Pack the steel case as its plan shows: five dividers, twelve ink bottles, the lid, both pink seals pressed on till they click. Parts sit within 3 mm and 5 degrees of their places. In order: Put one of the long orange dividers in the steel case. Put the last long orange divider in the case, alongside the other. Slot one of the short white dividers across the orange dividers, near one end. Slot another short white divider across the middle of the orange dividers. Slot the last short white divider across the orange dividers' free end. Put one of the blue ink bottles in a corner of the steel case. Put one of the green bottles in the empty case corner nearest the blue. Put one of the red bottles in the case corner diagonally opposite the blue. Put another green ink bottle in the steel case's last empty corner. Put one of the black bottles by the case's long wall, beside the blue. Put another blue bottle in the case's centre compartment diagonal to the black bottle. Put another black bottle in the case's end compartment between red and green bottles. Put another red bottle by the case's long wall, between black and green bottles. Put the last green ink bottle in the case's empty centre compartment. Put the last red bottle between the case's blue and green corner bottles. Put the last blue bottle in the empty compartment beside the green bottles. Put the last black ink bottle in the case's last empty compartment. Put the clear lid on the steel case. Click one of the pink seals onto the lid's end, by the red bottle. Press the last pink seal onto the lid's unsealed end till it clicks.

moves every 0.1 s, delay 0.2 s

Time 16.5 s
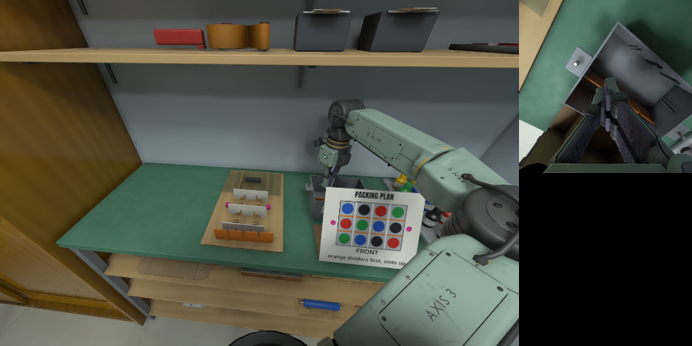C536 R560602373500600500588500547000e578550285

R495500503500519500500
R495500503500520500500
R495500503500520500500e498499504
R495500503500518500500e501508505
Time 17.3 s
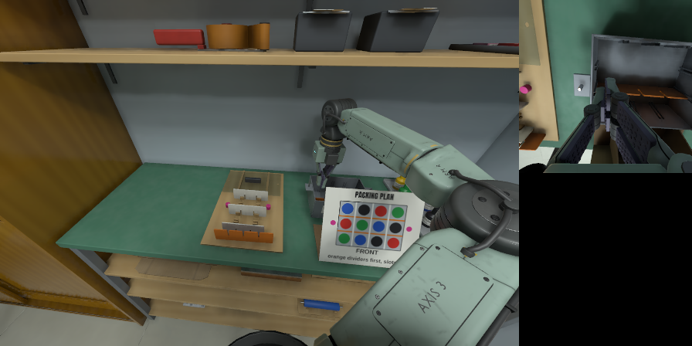C536 R556602375500600500600500494000e576550288

hold
hold
R500508500
R500516501
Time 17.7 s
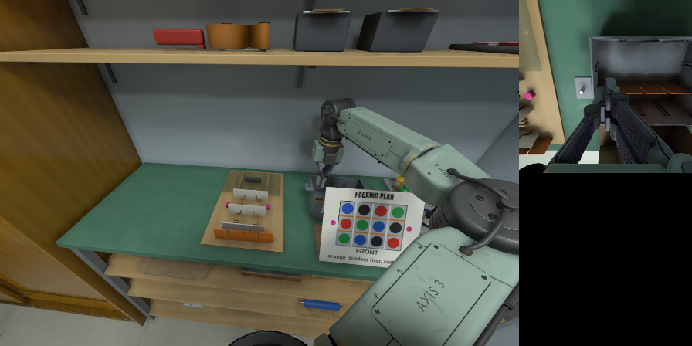C536 R555602376500600500599500489000e576550288

R499519501
R497516500
R492508500
R489503501
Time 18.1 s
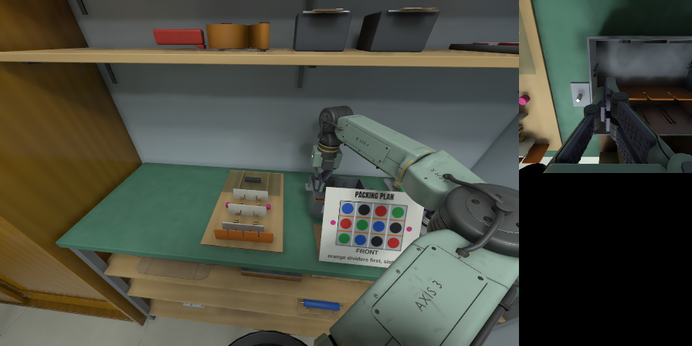C536 R555608376500600500599500489000e577552288

R486500502
R481500503
R478500503
R477500503
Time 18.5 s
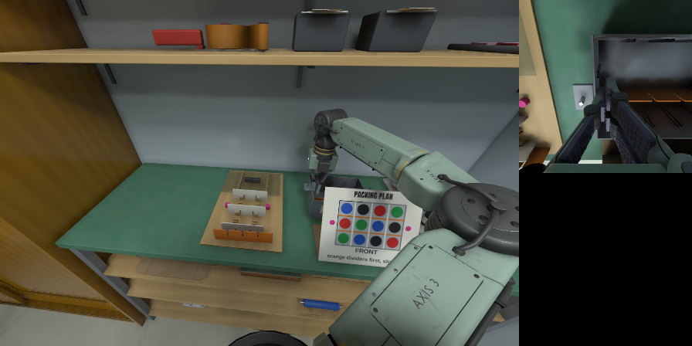C536 R552610376501600500599499488000e576553289

R477499502
R477499502
R485500502
hold
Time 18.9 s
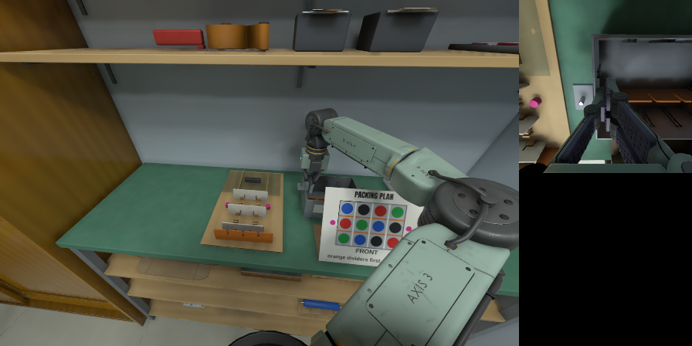C536 R545610377501600500599499488000e574552292

R491500501
hold
hold
R497498501
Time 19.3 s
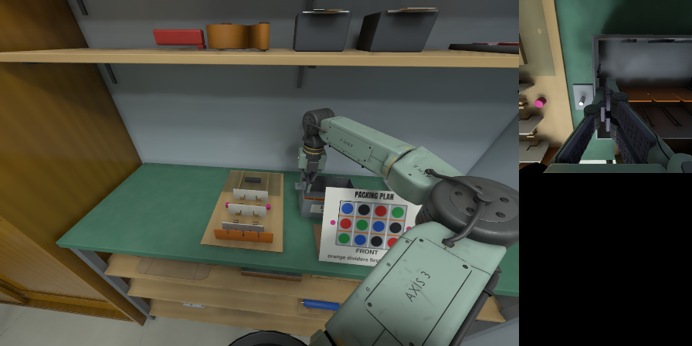C536 R544610377501600500599499488000e574552292

R499495501
R500494500
R500496500
hold
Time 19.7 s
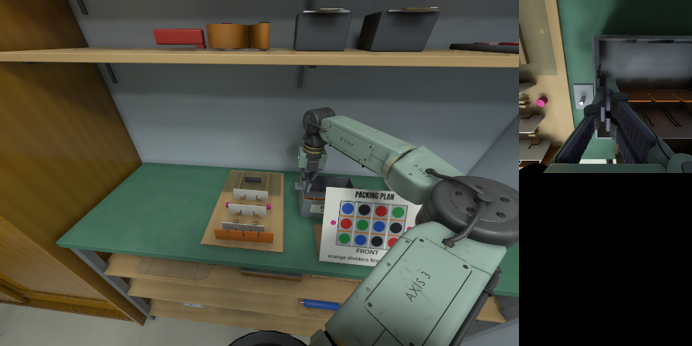C536 R544609377500600500599500489000e574552292

hold
R500487500
R500475499500500500514
R498472498500498500500
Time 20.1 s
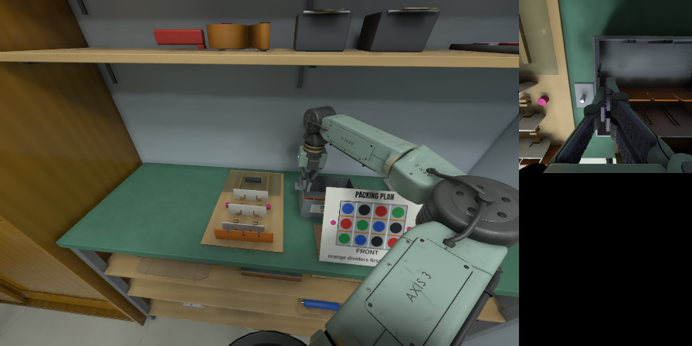C536 R544608377500600500599500489000e574551292

R495480497500496500500
R489490492500492500500
R483497488500487500500
R478499484500483500500
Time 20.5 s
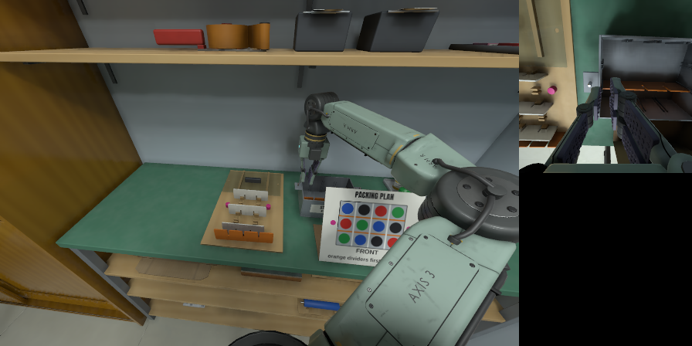C536 R542598375500600500600500495014e573547291

R475500483500481500500
R474501482500481500500
R474501482499481500500
R475501482499481500500
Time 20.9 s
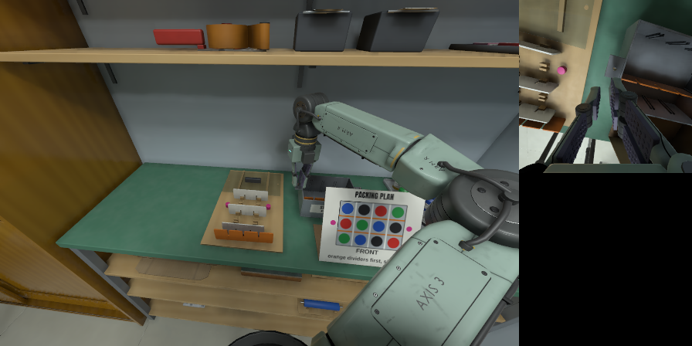C536 R533598369500600501598500518014e574547289

R474500482500481500500
R475501482500481501500
R474501482499481501500
R475502483499481500500
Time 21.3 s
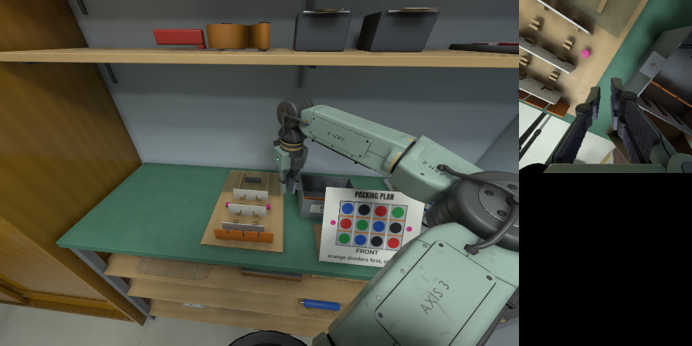C536 R521598361500600501588499548014e574547288

R475501483500481500500
R475501482500481500500
R474502482499482501500
R473502482499481501500
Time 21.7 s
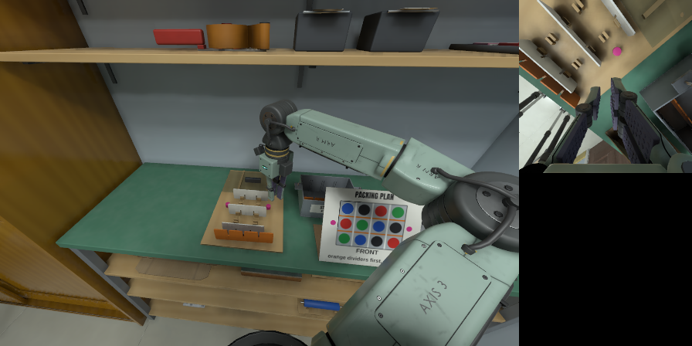C536 R512598354500600501574499568014e574548289

R475503483500481500500
R476503483500481500500
R475504482499481500500
R475505482499482500500
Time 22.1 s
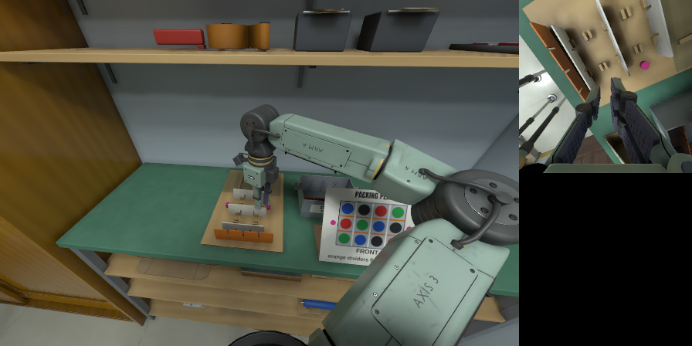C536 R500599347500600501552499585014e573549292

R474505482500481500500
R475507483500481501500
R476509484500482501500
R482511488500487500500
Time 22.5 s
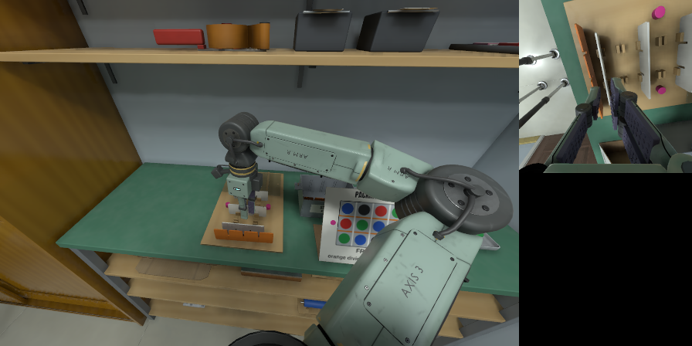C536 R490601339501600500526499597014e570550297

R488512491500491500500
R495508496
hold
R500500500
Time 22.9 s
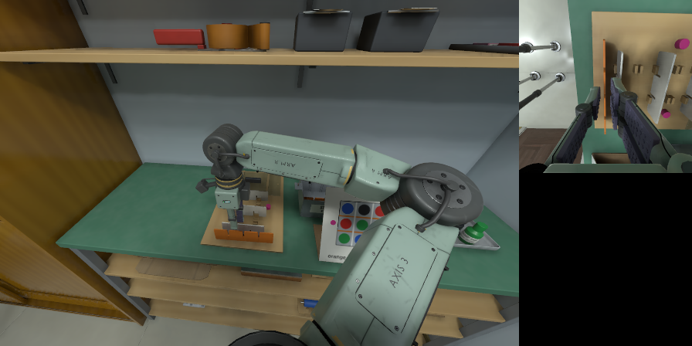C536 R483606334500600500509500600014e567552302

hold
R500501500
R500510499
R500519499
R500521499
R500516500
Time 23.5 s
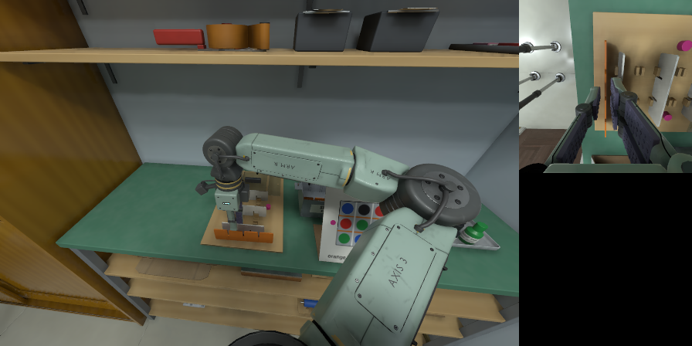C536 R483608334500600500509500600014e567554302

R500513500
R500511500
R500507500
hold
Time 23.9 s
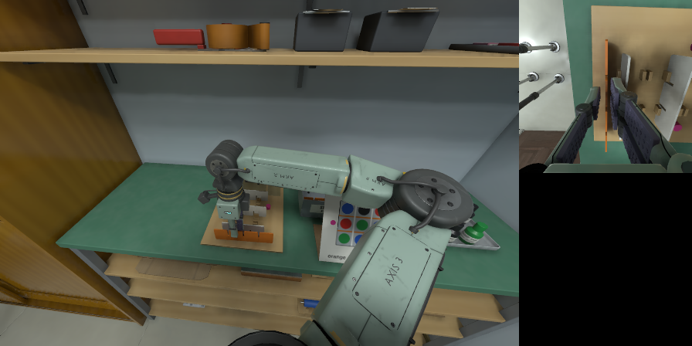C536 R483616334500600500509500600014e568557303

hold
R500500500500500500486
R500501500
hold
hold
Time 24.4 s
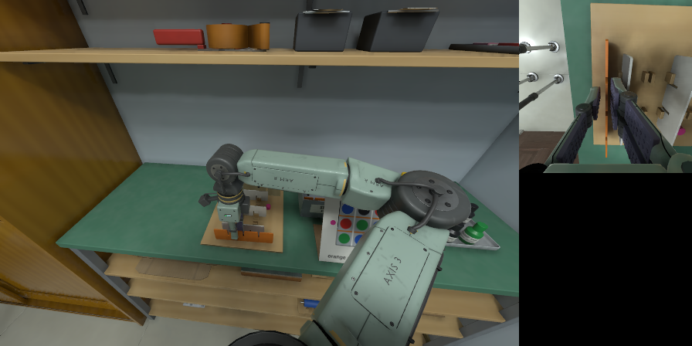C536 R483617334500600500509500600013e568557303

hold
hold
hold
hold
